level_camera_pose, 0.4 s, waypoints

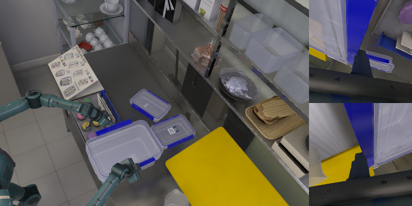R 69 1326 677, 45 77 45, -47 -22 85, 0. L -88 1329 952, 64 75 15, -49 25 84, 0. Base. Camera 1508, 9 76 65, 99 -11 0
R517831419545577545453478585000 L478832488564575515451525584000 B500500500

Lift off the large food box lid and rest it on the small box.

R517829420545577546452477585000 L478830487565575514452526584000
